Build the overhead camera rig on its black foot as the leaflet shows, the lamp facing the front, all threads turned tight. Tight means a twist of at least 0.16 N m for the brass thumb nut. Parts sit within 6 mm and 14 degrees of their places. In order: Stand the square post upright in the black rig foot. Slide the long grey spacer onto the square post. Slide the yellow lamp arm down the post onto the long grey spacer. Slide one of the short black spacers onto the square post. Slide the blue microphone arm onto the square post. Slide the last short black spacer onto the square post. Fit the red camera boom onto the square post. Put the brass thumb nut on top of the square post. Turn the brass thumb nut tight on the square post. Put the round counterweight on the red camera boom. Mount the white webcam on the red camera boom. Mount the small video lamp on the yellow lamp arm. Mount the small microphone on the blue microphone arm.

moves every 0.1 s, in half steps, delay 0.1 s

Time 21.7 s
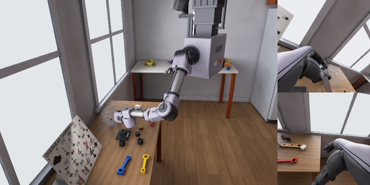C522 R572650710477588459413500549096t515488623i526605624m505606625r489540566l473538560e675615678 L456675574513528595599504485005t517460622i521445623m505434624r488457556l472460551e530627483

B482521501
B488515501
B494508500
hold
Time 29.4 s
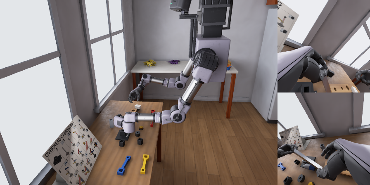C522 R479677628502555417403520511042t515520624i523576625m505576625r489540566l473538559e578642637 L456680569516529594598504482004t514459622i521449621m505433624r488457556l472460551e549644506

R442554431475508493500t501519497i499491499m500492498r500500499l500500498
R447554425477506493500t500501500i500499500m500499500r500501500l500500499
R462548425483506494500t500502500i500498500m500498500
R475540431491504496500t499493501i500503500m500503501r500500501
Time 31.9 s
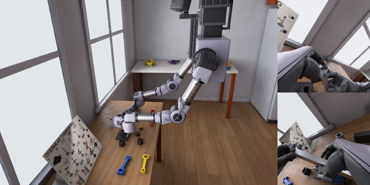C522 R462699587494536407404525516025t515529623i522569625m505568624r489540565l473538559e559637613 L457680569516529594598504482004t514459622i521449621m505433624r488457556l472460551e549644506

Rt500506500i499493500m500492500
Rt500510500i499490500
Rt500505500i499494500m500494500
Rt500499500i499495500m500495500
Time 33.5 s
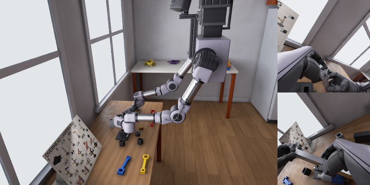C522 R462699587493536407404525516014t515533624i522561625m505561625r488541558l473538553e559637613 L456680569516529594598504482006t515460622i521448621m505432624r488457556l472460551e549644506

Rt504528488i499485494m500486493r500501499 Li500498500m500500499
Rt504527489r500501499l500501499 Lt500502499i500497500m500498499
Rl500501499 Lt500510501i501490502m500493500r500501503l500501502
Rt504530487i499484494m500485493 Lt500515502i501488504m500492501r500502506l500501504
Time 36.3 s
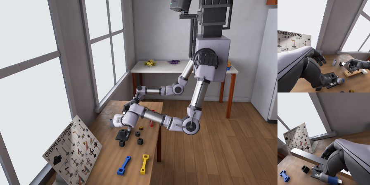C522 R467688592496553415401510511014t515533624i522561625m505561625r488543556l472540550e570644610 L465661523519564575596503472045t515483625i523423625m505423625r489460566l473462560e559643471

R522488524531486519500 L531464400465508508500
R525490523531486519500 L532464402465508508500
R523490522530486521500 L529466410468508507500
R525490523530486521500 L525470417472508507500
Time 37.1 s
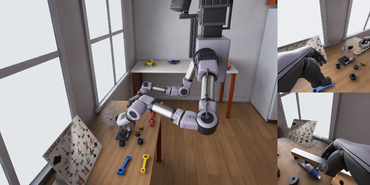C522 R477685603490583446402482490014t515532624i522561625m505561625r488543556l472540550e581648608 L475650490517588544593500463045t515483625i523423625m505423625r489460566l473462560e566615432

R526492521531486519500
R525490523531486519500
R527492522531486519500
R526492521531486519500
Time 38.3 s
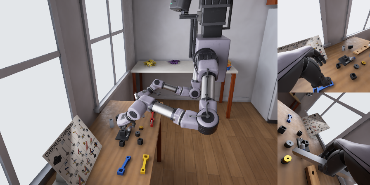C522 R492681618460592500424467445014t516532624i522561625m505560625r488543556l472540550e602652606 L475650490517588544593500463045t515483625i523423625m505423625r489460566l473462560e566614431

R527494522531488519500
R527494522531486519500
R527496523531486519500t503533485m500484492
R525496523531488519500
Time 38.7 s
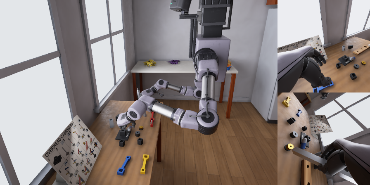C522 R496680622449585514432470432014t516532624i522561625m505560625r488543556l472540550e611652607 L475650490517588544593500463045t515483625i523423625m505423625r489460566l473462560e566614431

R527496523531488519500
R527496523531486519500
R526496525531486519500
R527496523531486519500
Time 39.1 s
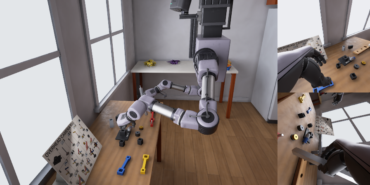C522 R501678629434570527444480419014t516532624i522561625m505560625r488543556l472540550e620651611 L475650490517588544593500463045t515483625i523423625m505423625r489460566l473462560e566614431

R527496523531488519500
R526498525531488519500
R525498523529488518500
R521498521526488516500
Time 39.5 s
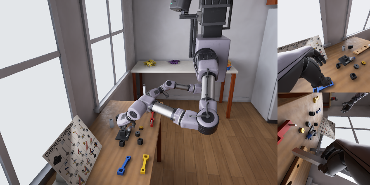C522 R506677633425556534453490413014t516532624i522561625m505560625r488543556l472540550e629649616 L475650490517588544593500463045t515483625i523423625m505423625r489460566l473462560e566614431

R516498514519492511500
R508498511513494506500
R505498504507498503500
hold
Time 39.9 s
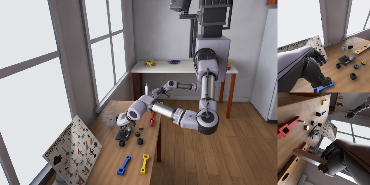C522 R509677637418544536459500409014t516532624i522561625m505560625r488543556l472540550e635646622 L475650490517588544593500463045t515483625i523423625m505423625r489460566l473462560e566614431

hold
hold
hold
B504506506
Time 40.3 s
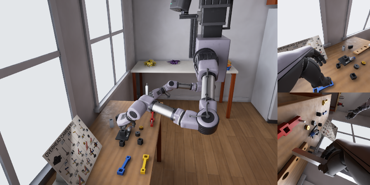C522 R509677637418543537459500409014t516532624i522561625m505560625r488543556l472540550e636646622 L475650490517588544593500463045t515483625i523423625m505423625r489460566l473462560e566614431

B512517516
B521529528
R494498495 B528540539
Rt502533485 B533548546
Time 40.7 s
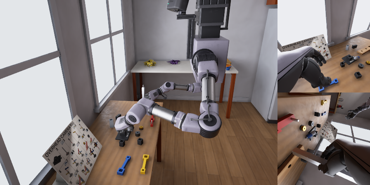C522 R498677625416543532464500407014t516532624i522561625m505560625r488543556l472540550e628646619 L472650476515588545595500468045t515483625i523423625m505423625r489460566l473462560e566614425

B534552549
B535553551
B533549547
B530543542
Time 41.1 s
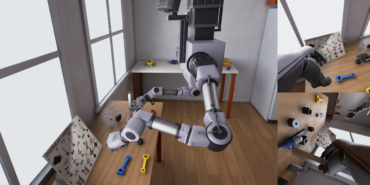C522 R471677591412543520477500403014t515532624i522561625m505561625r488543556l472540550e601646603 L466650440508588546598500482045t515483625i523423625m505423625r489460566l473462560e566614403

B524534533
B516523523
B507510511
hold
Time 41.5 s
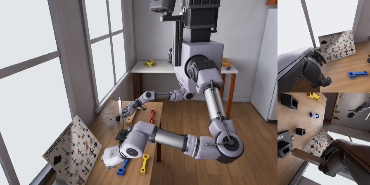C522 R457677567411543513486500401014t515532624i522561625m505561625r488543556l472540550e583646589 L465650417504588547600500490045t515483625i523423625m505423625r489460566l473462560e569614387

hold
hold
hold
hold
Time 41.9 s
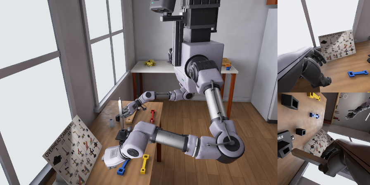C522 R457677568411543513486500401014t515532624i522561625m505561625r488543556l472540550e583646589 L465650418504588547600500490045t515483625i523423625m505423625r489460566l473462560e569614387

hold
R500502503
R500506503
R500510506
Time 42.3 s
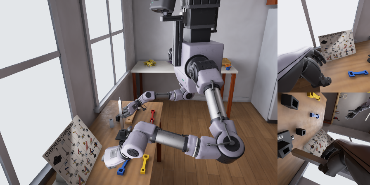C522 R457677569411543513486500401014t515532624i522561625m505561625r488543556l472540550e583646590 L465650418504588547600500490045t515483625i523423625m505423625r489460566l473462560e569614386

R500512506500502500500
R502512507
R502510504
hold
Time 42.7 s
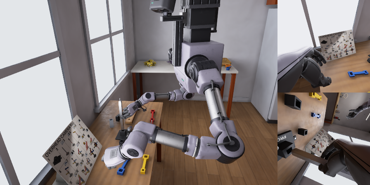C522 R457680570411543513485500401014t515532624i522561625m505561625r488543556l472540550e583646590 L465650417504588547600500490045t515483625i523423625m505423625r489460566l473462560e569614386

hold
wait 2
R502504501501500498500
R502508501504502498500
R502510501
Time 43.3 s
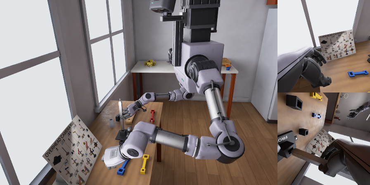C522 R458681570411544514485501401014t515532624i522561625m505561625r488543556l472540550e583646590 L465650418504588547600500490045t515483625i523423625m505423625r489460566l473462560e569614386

R500510500
R500510500
R500510500t504532485
R500510500
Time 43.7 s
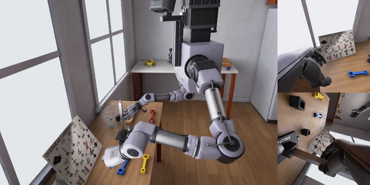C522 R458683570411544515484502401014t515532624i522561625m505561625r488543556l472540550e583646589 L465650418504588547600500490045t515483625i523423625m505423625r489460566l473462560e569614386

R500510500
R500510500
R500510500
R500510500
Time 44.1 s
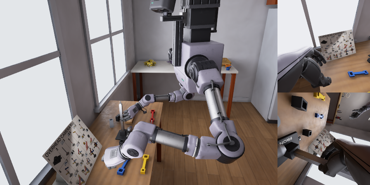C522 R458685570411544515484502401014t515532624i522561625m505561625r488543556l472540550e582646589 L465650417504588547600500490045t515483625i523423625m505423625r489460566l473462560e569614386

R500510500
R500510500
R500510500
R500508500
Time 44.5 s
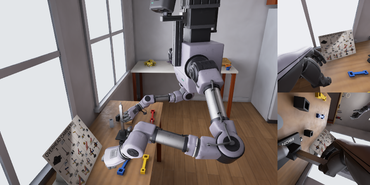C522 R458687570411544515484502401014t515532624i522561625m505561625r488543556l472540550e582646588 L465650417504588547600500490045t515483625i523423625m505423625r489460566l473462560e569614386

R500508500
R500510500
R500510500
R500510500
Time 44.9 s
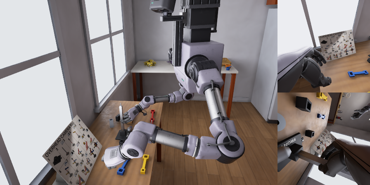C522 R458690570411544515484502401014t515532624i522561625m505561625r488543556l472540550e582646588 L465650418504588547600500490045t515483625i523423625m505423625r489460566l473462560e569614386

R500510500
R500510500
R500508500
R500506500
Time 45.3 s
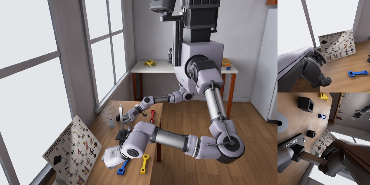C522 R458691570411543515484502401014t515532624i522561625m505561625r488543556l472540550e581647588 L465650418504588547600500490045t515483625i523423625m505423625r489460566l473462560e569614386

hold
R500500500
R502500501
R502500501
hold
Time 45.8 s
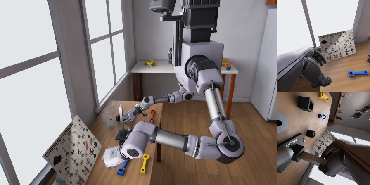C522 R457691570411544515484502401014t514532624i522561625m505561625r488543556l472540550e581647588 L465650417504588547600500490045t515483625i523423625m505423625r489460566l473462560e569614386

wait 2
Rt504527490i499486495m500487494
Rt501511497i500495498m500495498
Rt500499500i500501500m500501500
hold
Ri500501500
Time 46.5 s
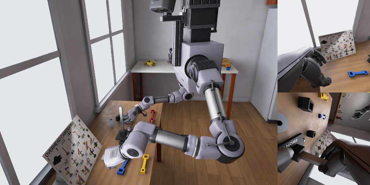C522 R458691570411544515484502401017t515530624i522563625m505562625r488543556l472540550e581647588 L465650418504588547600500490045t515483625i523423625m505423625r489460566l473462560e569614386

Rt500500499m500501500
Rt500498500i500502500m500502500
Rt500496500i500504500m500504500
Rt500496500
Rt500498500i500502500m500502500r500499504l500499503
R502500501t500499500i500501500m500501500r500499505l500499504
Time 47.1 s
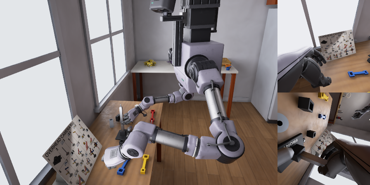C522 R458692570411544515484502401025t514527624i522566625m505566625r488543556l472540550e581647588 L465650418504588547600500490045t515483625i523423625m505423625r489460566l473462560e569614386

R508496499t500496500i500504500m500505500r500499505l500499504
R517492499t501495500i501505500m500506500r500499505l500499505
R530488499498500499500r500499505l500499504
R540486503495502496500r500499504l500499504
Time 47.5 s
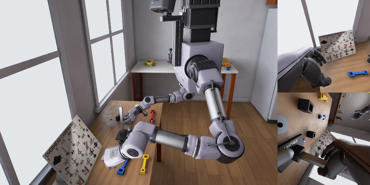C522 R459691570411544515484502401032t515523624i523570625m505570625r488541562l473539555e583646588 L465650418504588547600500490045t515483625i523423625m505423625r489460566l473462560e569614386

R542490516491508492500i500501500
R534496527486512485500t500499500i500502500m500501500
R523506541483514480500t500495500i500505500m500505500
R510512549479518476500t500493500i501507500m500507500r500500501
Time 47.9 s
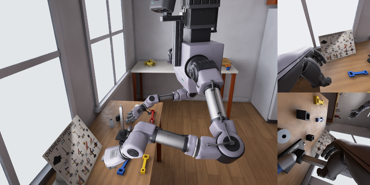C522 R467689573415550516480497402037t515521624i523572625m505573625r489540565l473538559e590643592 L465650417504588547600500490045t515483625i523423625m505423625r489460566l473462560e569614386

R499516552477520475500
R489514552476520476500
R479512551477520475500
R471512549476522473500
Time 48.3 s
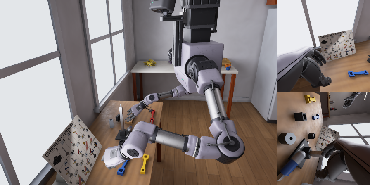C522 R468692583427566517466486407050t515515624i523579625m505579625r489540566l473538559e588639603 L465650417504588547600500490045t515483625i523423625m505423625r489460566l473462560e569614386

R465512546476522473500
R459510544477520475500
R455508543477520475500
R450508542477520475500
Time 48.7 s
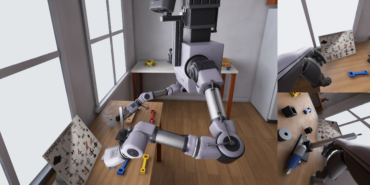C522 R462696593443581514450479416050t515514624i523579625m505580625r489540566l473538559e578639611 L465650418504588547600500490045t515483625i523423625m505423625r489460566l473462560e569614386

R449508538477520475500
R446506538476520473500
R444504534477520475500
R444504534477520475500
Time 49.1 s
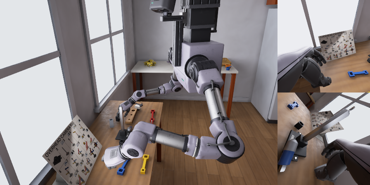C522 R452698601461592505434476429050t515514624i523579625m505580625r489540566l473538559e564639614 L465650418504588547600500490045t515483625i523423625m505423625r489460566l473462560e569614386

R444506528477520475500
R445504526477520475500
R446504525476520473500
R449504525477520475500
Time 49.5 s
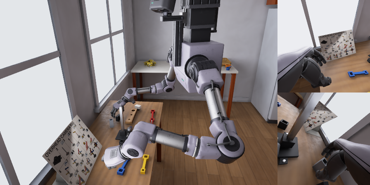C522 R441699606478597494421479443050t515514624i523579625m505580625r489540566l473538559e548639614 L465650418504588547600500490045t515483625i523423625m505423625r489460566l473462560e569614386

R453502520477520475500
R459502517477520475500
R464502517477520475500
R470502513477520475500
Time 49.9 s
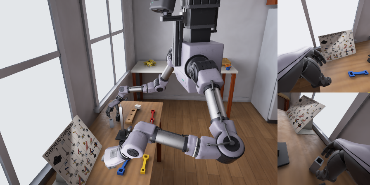C522 R432699610495597478410486458050t515514624i523579625m505580625r489540566l473538559e531636611 L465650418504588547600500490045t515483625i523423625m505423625r489460566l473462560e569614386

R476502509480518477500
R483502507482516479500
R490500505485514484500
R495500503491508489500
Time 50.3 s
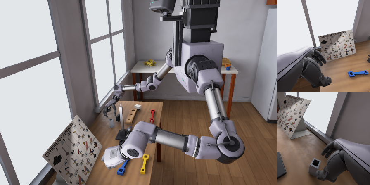C522 R428700612507593463404496472050t515514624i523579625m505580625r489540566l473538559e517630609 L465650418504588547600500490045t515483625i523423625m505423625r489460566l473462560e569614386

R499502502497504495500
hold
hold
R502500501500500500500
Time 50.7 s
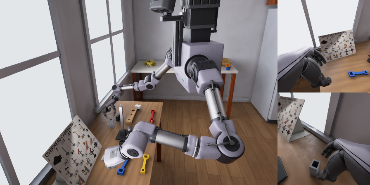C522 R427700612510591459403500476050t515514624i523579625m505580625r489540566l473538559e514628608 L465650418504588547600500490045t515483625i523423625m505423625r489460566l473462560e569614386

hold
hold
R501508496
R502518491
R503534484
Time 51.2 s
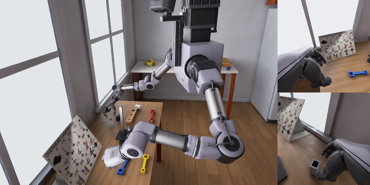C522 R427700612510591459403500476050t515514624i523579625m505580625r489540566l473538559e514628608 L465650418504588547600500490045t515483625i523423625m505423625r489460566l473462560e569614386

R504544480
R506546478
R504538483t500502500i500498500m500498500
R502526489t500505500
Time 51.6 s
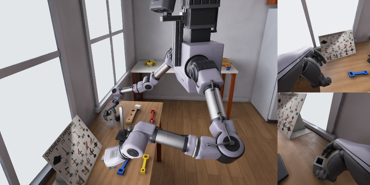C522 R428708608510590459403500476050t515514624i523579625m505580625r489540566l473538559e511628604 L465650417504588547600500490045t515483625i523423625m505423625r489460566l473462560e569614386

R501516493t500513499i500494500m500495499r500500498l500500499
Rt500501500i500499500m500499500r500499500l500500501
hold
R500500500500502500500r500500501l500500501
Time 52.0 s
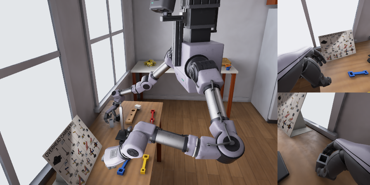C522 R429712606510591459403500476038t515523624i523575625m505576625r489540565l473538559e507627602 L465650418504588547600500490045t515483625i523423625m505423625r489460566l473462560e569614386

Rt500503500i500495500m500497500
Rt500508500i499491500m500493500
Rt500511500i499489500m500490500
Ri500495500m500493500
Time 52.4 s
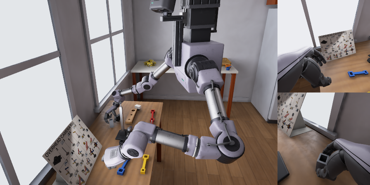C522 R429712606510591459403500477037t515521624i523572625m505574625r489540566l473538560e508627602 L465650418504588547600500490045t515483625i523423625m505423625r489460566l473462560e569614386

Rt500497500i500499500m500495500
Rt500507499i500495499m500497499r500500499l500500499
Rt502524492i499486496m500490496r500500497l500500497
Rt504540483i498480493m500484492
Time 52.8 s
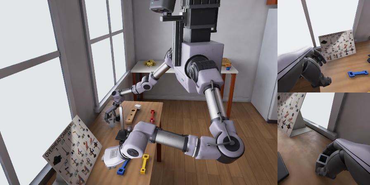C522 R428712606510591459403500477030t515523624i522569626m505568626r489540566l473538560e508627602 L465650418504588547600500490045t515483625i523423625m505423625r489460566l473462560e569614386

R502498501t505542480i498478492m500481491r500500497
R500494500t506542480i498476491m500479491r500500497l500500498
R499486502t506541481l500500498
R499474502t506539482m500480491r500500497l500500498
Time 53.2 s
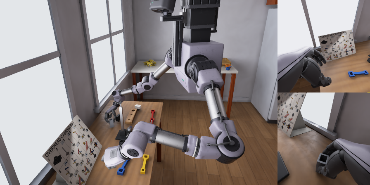C522 R429712606510591459403500477026t514527624i522567625m505568625r489540562l473538557e509628603 L465650418504588547600500490045t515483625i523423625m505423625r489460566l473462560e569614386

R500460503t505535485i498480493m500482492r500500497l500500498
R503452500t505531488i499482494m500485494l500501498
R501456498t505528490i499483495m500486495r500501497l500501498
R500466497t504526491i499484495m500487495l500501498
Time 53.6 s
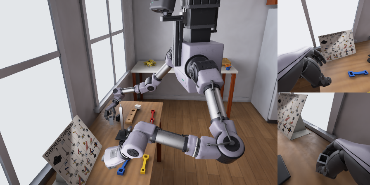C522 R429704607510591459403500477026t514527624i522567625m505568625r489540559l473538554e517632606 L465650418504588547600500490045t515483625i523423625m505423625r489460566l473462560e569614386

R500480500t503525492i499485496m500488496l500501498
R500490500t503523493i499486496m500489496r500501499
R500498500l500501499
Rt503523493r500502499l500501499
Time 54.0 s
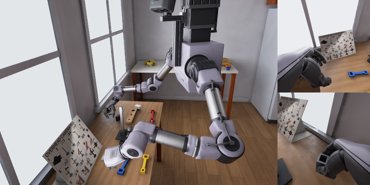C522 R429699606510591459403500477027t515526624i522567626m505568625r488541557l472539552e520633607 L465650418504588547600500490045t515483625i523423625m505423625r489460566l473462560e569614386

Rt503526492i499485496m500488496
R503494497t504529490i499483495m500487495
R505482491500502500500t504532488i499482494m500485494
R512462486500506500500m500486494
